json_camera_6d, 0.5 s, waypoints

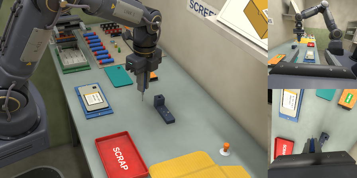R 29 -9 935, -2 82 58, 72 -39 58, 12. L -242 -219 1134, 37 54 -76, -93 21 -31, 94. Base. Camera 640, 1 -82 -58
{"right": {"position": [0.029, -0.009, 0.935], "rotation": [-0.697, -0.422, 0.580, 0.717, -0.393, 0.576], "gripper": 0.012}, "left": {"position": [-0.242, -0.219, 1.134], "rotation": [0.007, -0.818, -0.576, -0.929, 0.208, -0.307], "gripper": 0.094}, "base": [0.000, 0.000, 0.000]}

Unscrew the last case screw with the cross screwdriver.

{"right": {"position": [0.113, 0.036, 0.911], "rotation": [-0.368, -0.538, 0.758, 0.930, -0.203, 0.308], "gripper": 0.000}, "left": {"position": [-0.242, -0.220, 1.134], "rotation": [0.012, -0.813, -0.582, -0.925, 0.211, -0.314], "gripper": 0.094}, "base": [0.000, 0.001, 0.000]}
